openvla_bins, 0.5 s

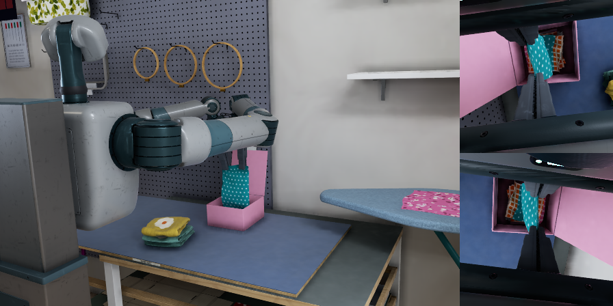R 52 51 1807, 5 91 42, 49 -38 78, 2. L -16 55 1842, 24 93 30, -47 38 -80, 2. Base. Camera 657, -4 -98 -20

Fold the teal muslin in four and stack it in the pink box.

141 143 151 141 129 120 0 140 142 151 141 127 121 0 128 128 128
